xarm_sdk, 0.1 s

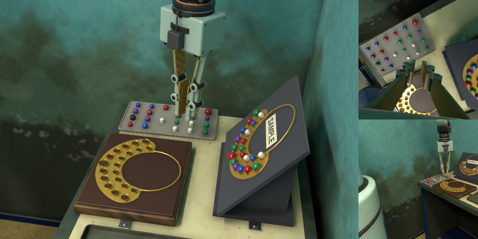R 834 401 92, -2 -2 -100, 83 -55 0, 20. Camera 933 -467 639, -11 83 -55, 99 15 3
arm.set_servo_cartesian([833.7, 400.9, 91.9, -179.8, 1.4, 56.4])
arm.set_gripper_position(96)

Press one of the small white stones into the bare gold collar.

arm.set_servo_cartesian([841.5, 423.1, 61.9, -180.1, -0.3, 59.4])
